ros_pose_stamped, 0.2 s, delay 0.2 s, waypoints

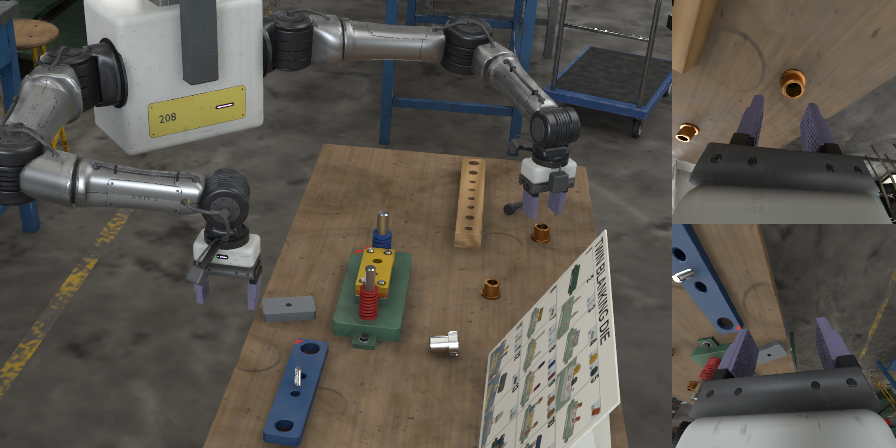R 541 -177 123, -1 0 -100, -68 -73 1, 72. L 518 533 78, -1 0 -100, 21 98 0, 47. Base. Camera 1745 -788 1003, -72 49 -49, 55 84 3
right_pose: {position: {x: 0.5410, y: -0.1766, z: 0.1231}, orientation: {x: 0.930, y: -0.367, z: -0.004, w: 0.002}}
right_gripper: {position: 0.0719}
left_pose: {position: {x: 0.5183, y: 0.5332, z: 0.0777}, orientation: {x: -0.106, y: -0.994, z: 0.002, w: 0.004}}
left_gripper: {position: 0.0469}
base: {forward: 0.0000, left: 0.0000, turn_left: 0.000}

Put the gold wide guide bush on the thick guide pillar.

right_pose: {position: {x: 0.6325, y: -0.1470, z: 0.0993}, orientation: {x: 0.930, y: -0.367, z: -0.002, w: 0.001}}
left_pose: {position: {x: 0.5131, y: 0.5465, z: 0.0635}, orientation: {x: -0.105, y: -0.994, z: 0.000, w: 0.001}}
base: {forward: -0.0001, left: -0.0002, turn_left: 0.000}
